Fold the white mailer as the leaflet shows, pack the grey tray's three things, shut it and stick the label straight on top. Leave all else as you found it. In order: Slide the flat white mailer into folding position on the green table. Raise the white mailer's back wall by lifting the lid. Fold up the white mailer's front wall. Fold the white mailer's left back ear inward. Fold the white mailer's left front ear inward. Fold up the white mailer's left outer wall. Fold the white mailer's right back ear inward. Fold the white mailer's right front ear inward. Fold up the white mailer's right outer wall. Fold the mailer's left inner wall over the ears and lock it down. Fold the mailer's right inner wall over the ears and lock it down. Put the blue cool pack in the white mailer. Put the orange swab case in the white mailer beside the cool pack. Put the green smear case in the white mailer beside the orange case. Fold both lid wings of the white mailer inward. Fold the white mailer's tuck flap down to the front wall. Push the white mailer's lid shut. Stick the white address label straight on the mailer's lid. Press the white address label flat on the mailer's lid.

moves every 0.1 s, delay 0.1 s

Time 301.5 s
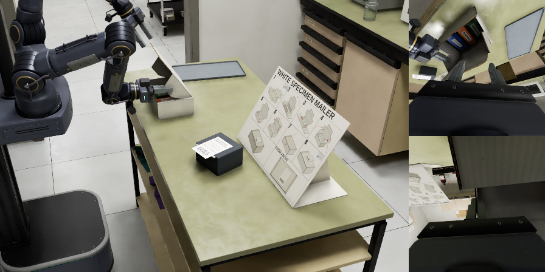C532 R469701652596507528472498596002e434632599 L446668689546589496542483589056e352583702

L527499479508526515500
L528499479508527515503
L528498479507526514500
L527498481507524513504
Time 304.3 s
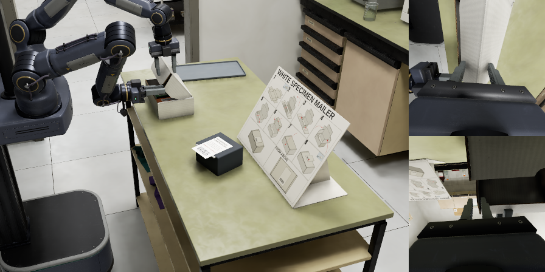C532 R460698645595505530470511595018e433628597 L463694669510599503594490531053e385607688

R508480462469497485503 L497512500509500474500e470478469
R515481465466496484500 L493514499509500473490
R518485471465496484500 L491516498509500473492
R521490480465497485500 L490518497507500477500
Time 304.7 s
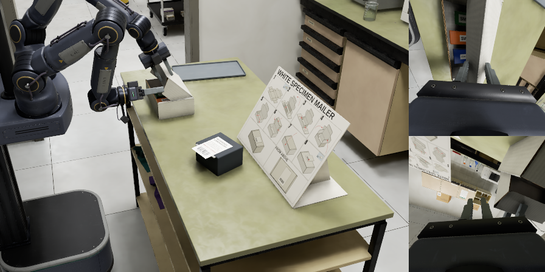C532 R464691629594498534473557578018e426616595 L462699668545588515583452527035e372601671

R524492484465497485500 L491517498507500479500
R525494487465497486500 L493515499506500482500
R525494487464497486500 L494513499505500484500
R524494487464497486500 L496509500504500489500
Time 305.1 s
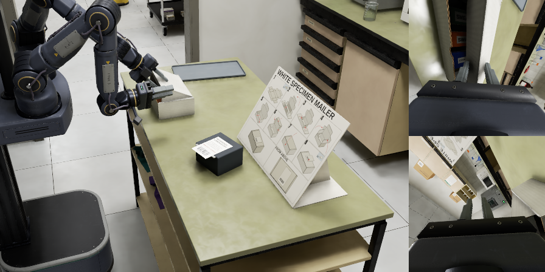C532 R475688622592498540486592537021e423611599 L459706667568569522566428522037e360615641

R522495488467497487500 L497507500502500495506
R514497493480498492500 L496504500497499508500
L495501500493499520500e536449569
L496496500491500527500e544448592
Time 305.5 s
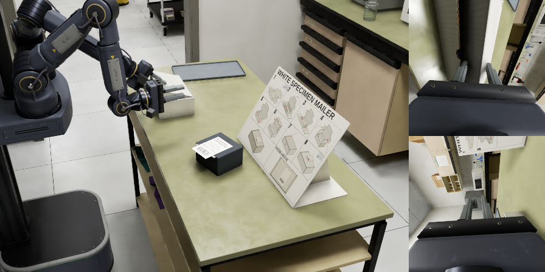C532 R483687618590500544500600500021e422609602 L457709667567570523567429523044e364611648

L494495499490500532500e545468596
L492494498488500536510e543491586
L491493497486500538500
L490493497486501537516
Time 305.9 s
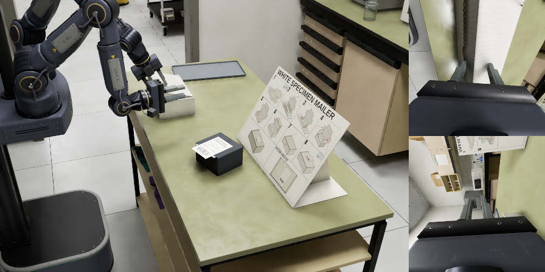C532 R483687618590500544500600500021e422609602 L455707666528596510591471531054e381604682

L487498496491501524500
L486505496
L487512496
L493514498
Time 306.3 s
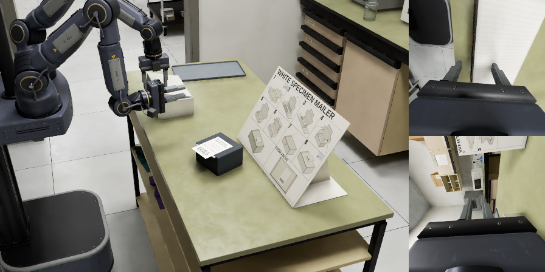C532 R483687618590500544500600500021e422609601 L451708665501600500595499531070e386609688

L497515500
L498514501
L498510501
L499507501
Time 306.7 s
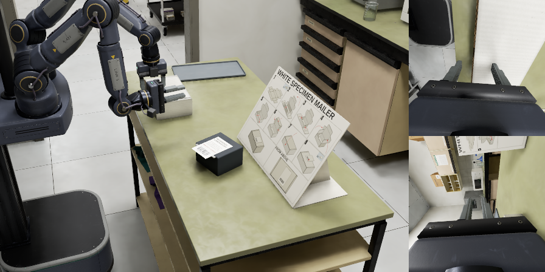C532 R483687618590500544500600501021e422609602 L450713664501600500595499531070e388611687

hold
hold
hold
L499490503
L499478508499500501495
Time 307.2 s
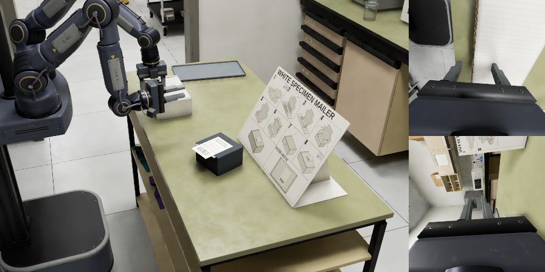C532 R483687618590500544500600501021e422609602 L450714664501600500595499531070e388610687

L500471518497500500500
L500474530496500498487
L502480543495500498500
L503484550494501497492
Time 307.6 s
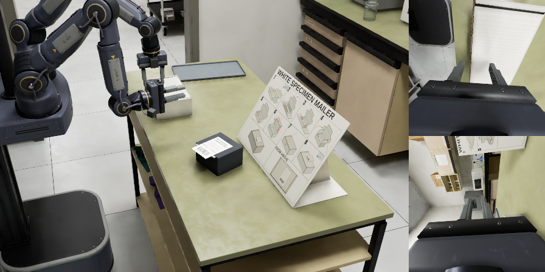C532 R483687618590500544500600500021e422609602 L450704674502600496595499531057e384604698

L503485556494501497500
L503486556494501497492
L503487557494501497500e491498538
L503488553494501496500e491500534
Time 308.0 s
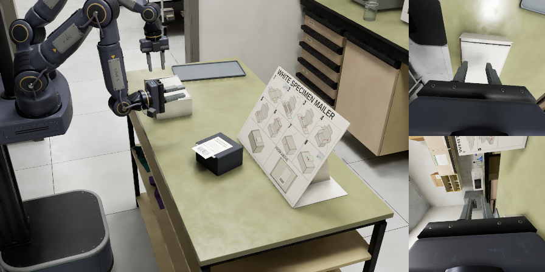C532 R483687618590500544500600500021e422609601 L452698696506599487595498530041e379602715

L502492534496500497500e495501521
L500496513
hold
hold
